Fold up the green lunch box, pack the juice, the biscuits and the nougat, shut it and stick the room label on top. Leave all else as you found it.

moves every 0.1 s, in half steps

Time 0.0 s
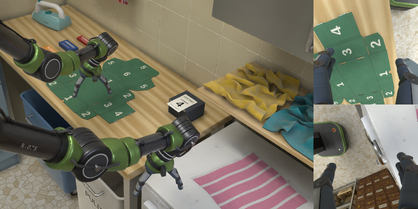C537 R514753462500600500596500529126t500425646i512574647m488574647e466671415 L443754593500600500404500471126t500575645i512426647m488426647e414679527

R497498497 L499498498
hold
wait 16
R500498494500502500500t500501500i500499500m500499500 L502496494502498499500t500499500i500501500m500501500
R513496479502514499500t500509500i500491500m500491500 L522500490507488492500t500491500i500509500m500509500
R527496460502528499500t500512500i500488500m500488500 L546502485513476485500t500488500i500512500m500512500
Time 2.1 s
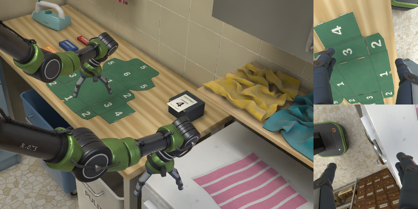C537 R514753461500600500597500526126t500427646i512571647m488571647e466672414 L444754593501600501405502469126t500573646i512428647m488428647e414680526

R535496446504538499500t500511500i500489500m500489500 L563502479514466481500t500489500i500511500m500511500
R539494441504542499500t500510499i500490499m500490499 L568500475514462481500t500489500i500511500m500511500
R535494440504542499500t500511500i500489500m500489500 L565498472512462481500t500489500i500511500m500511500
R533492441502542501500t500511500i500489500m500489500 L561498470510462480500t500489500i500511500m500511500
R529492440502542501500t500512500i500488500m500488500 L558496467506460481500t500489500i500511500m500511500
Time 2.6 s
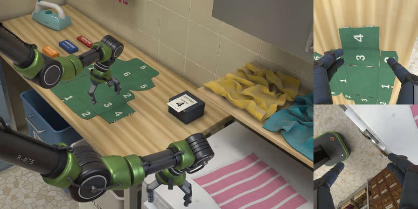C537 R523752449501600502600499495090t500445646i512553647m488553647e467677403 L459754588513598514419519445091t500555646i512447647m488447647e415682522

R527492439504542501500t500511498i500489497m500489497 L557494465503458482500t500489498i500511497m500511497
R523492438503542503500t500511493i500489492m500489492 L554492460501458484500t500489494i500511493m500511493
R521490437505540504500t500512487i500488486m500488486 L553490456500458485500t500488489i500512488m500512488
R518488434505540504500t500512486i500488487m500488487 L551490451496458486500t500488485i500512486m500512486
R516486434505542504500t500503499i500498500m500498500 L547490447493458488500t500495497i500502500m500502500
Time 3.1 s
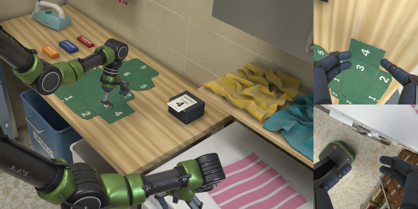C537 R528750435500600505593502463053t500464635i512534635m488534635e465681393 L472753580519596520444528422054t500537636i512465636m488465636e415685516

R514486433505542506500t500510497i500494499m500494499 L544488444491458489500t500490497i500506498m500506498
R511484435504540507500t500501499i500501500m500501500 L539486439488458490500t500498498i500500499m500500499
R507484435504540507500t500509494i500493495m500493495 L537486434484460491500t500492495i500507495m500507495
R505482435504540507500t500513493i500490495m500490495 L535484431481460492500t500488493i500510495m500510495
R501482434506540508500t500518491i500486494m500486494 L532484428478460496500t500503500i500498500m500498500
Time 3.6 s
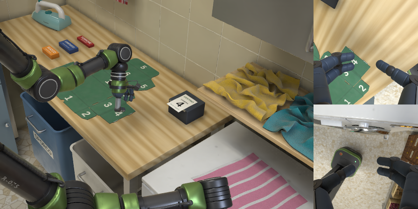C537 R531747422497600509578508437041t500471631i512530633m488530633e462685384 L481751568520596518472523407042t500529631i512470633m488470633e414687511

R501480435508540507500t500497499i500501498m500501498 L528482423478462497500t500505499i500498498m500498498
R496478436508540509500t500488502i500507500m500507500 L524478420475464501500
R493476435508540509500 L521478417472466502500
R488474436507540511500 L518476413472466504500
R488474438509540511500 L517474411469468505500i500499500m500499500
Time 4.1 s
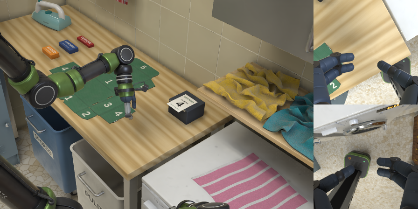C537 R530742406494598517550518415043t500469629i512529630m488529630e456689375 L487746548516599503503503400044t500531629i512470630m488470630e413690506

R485472439509538511500 L511470407467470507500
R482472442510536509500 L509468407465472510500
R487480460508524507500i500501500m500501500 L506464406465476512500
L502464411467480513500
L498474439476486510500
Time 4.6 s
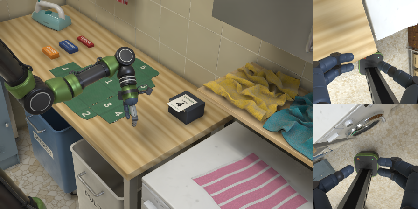C537 R527737396493596525528526408045t500468629i512530630m488530630e450692370 L489739526509598481525479405045t500531629i512470630m488470630e412692501

L498486472
hold
L498500499498500499500
hold
hold
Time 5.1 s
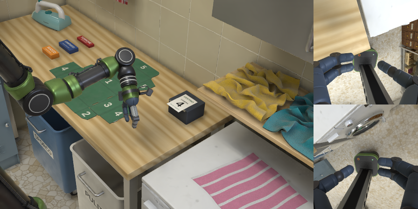C537 R528737396492596525529526408045t500468629i512530630m488530630e450692370 L489737522507597475528474408045t500531629i512470630m488470630e411692500

hold
R497498497 L496498499
hold
R497498497 L496498499
hold
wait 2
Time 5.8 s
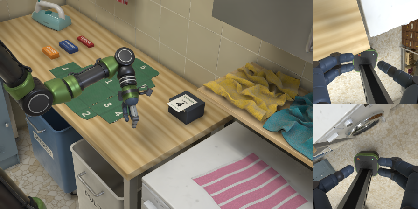C537 R527737396493596525529526408045t500468629i512530630m488530630e450692370 L489737522507597475528474408045t500531629i512470630m488470630e411692500

B500502501
B501506503
B502513505
B502520508
R496496507498502499500 B503527511
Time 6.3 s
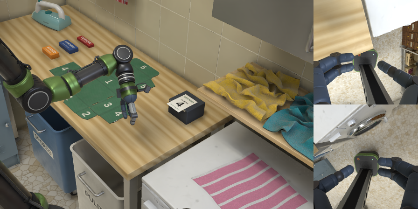C537 R527738400492596526530527408045t500468629i512530630m488530630e450692376 L488737526507597476529475408045t500531629i512470630m488470630e409692505

B504533514
B504540516
R497498503 B504545518
B505549521
B506553523
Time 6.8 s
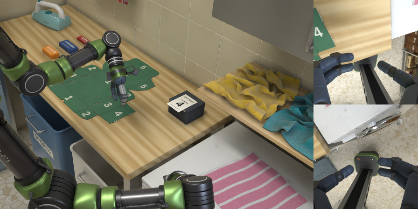C537 R523737435491597524535526410045t500468629i512530630m488530630e448692403 L475737557509597476536474410045t500531629i512470630m488470630e399692529

B506558524
B506561525
B506564526
B506565527
B506567528
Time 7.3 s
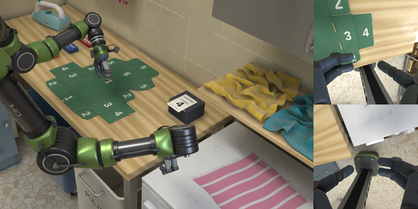C537 R514737482488597523544526414045t500468629i512530630m488530630e442692443 L454737600511597477544474414045t500531629i512470630m488470630e380692564

B506567528
B507567528
B507565527
B506563526
B506561525
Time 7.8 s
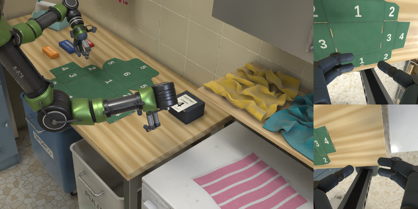C537 R498737532486597522553526419045t500468629i512530630m488530630e431692485 L426738642514597478553474419045t500531629i512470630m488470630e357692599

B506558524
B505554523
B505550521
B505545519
B504539516
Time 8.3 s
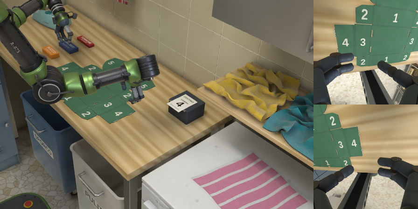C537 R482737570485597520559526424045t500468629i512530630m488530630e419692518 L401737674516597479559474424045t500531629i512470630m488470630e336692625

B503533514
B503527511
B502520509
B502514506
B501507503
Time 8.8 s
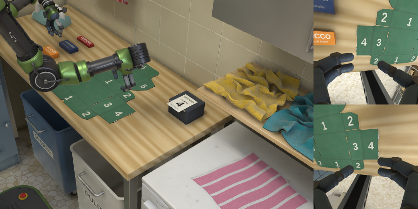C537 R473737587484597520562526426045t500468629i512530630m488530630e412692533 L388737688517597480563474426045t500531629i512470630m488470630e325692636

hold
hold
hold
hold
hold
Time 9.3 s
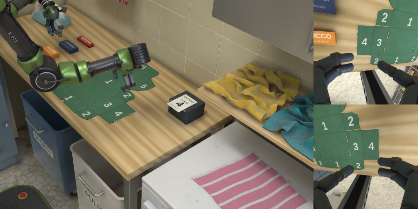C537 R474737587483597520562526426045t500468629i512530630m488530630e412692533 L388737688516597480563474426045t500531629i512470630m488470630e325692637

hold
R498502501 L498504499
R499516498e504516501 L499516498e501516502
R499534498e504534501 L499534498e501534502
R499552496e502548501 L499550498e501548502
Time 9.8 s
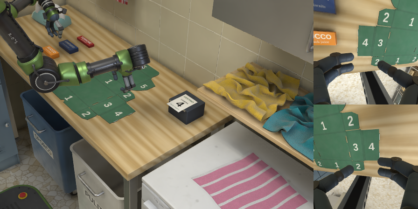C537 R473740588484597520562526426045t500468629i512530630m488530630e412695533 L388740688517597480563474426045t500531629i512470630m488470630e325695637

R499558498e502550501 L499558498e501550502
R498556499e502548501 L498556499e501548502
R498550499e502548501 L498552499e501548502
R498548499e504548501 L498546499e501548502
R499546498e504548501 L499546498e501548502
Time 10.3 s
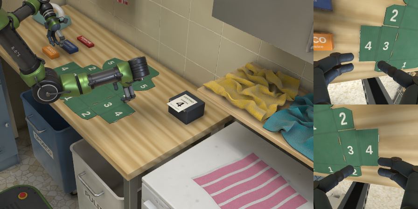C537 R473752588483597520562526426045t500468629i512530630m488530630e412706533 L388752688517597480563474426045t500531629i512470630m488470630e325706637

R499540498e504548501 L499538498e501548502
R499524498e504538501 L499526498e501538502
R498510499
hold
hold
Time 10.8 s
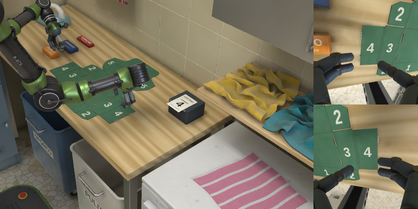C537 R473758588483597520562526426045t500468629i512530630m488530630e412713533 L388759688516597480563474426045t500531629i512470630m488470630e325713637

hold
R499506498 L499504498
R499534498495500496500 L505534491505500504500
R501566498492500493500 L512566483508500507500
R499590498488498490500 L516590476512500510500
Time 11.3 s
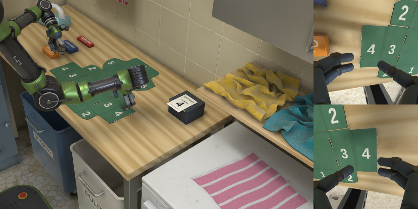C537 R473764587485597517563523426045t500468629i512530630m488530630e412713534 L389764687515597482563477426045t500531629i512470630m488470630e325714635

R499592496488498490500 L516592476512500510500
R499576498492500491500 L512574481508500507500
R495552503 L507550485
R489526507499500498500 L508526488
R486508510 L508510486
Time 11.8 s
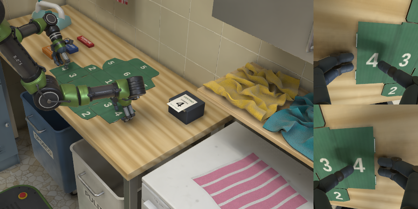C537 R473779588490599512564516425045t500468629i512530630m488530630e411713535 L392779683510599488564484425045t500531629i512470630m488470630e326714633

R486500510 L508502486
R489498509502500501500 L506498487
R494488506508500507500 L504488493494500494500
R496476505515500513500 L504474495485500487500
R494462506520500517500i500498500m500498500 L504462493481500482500i500502500m500502500
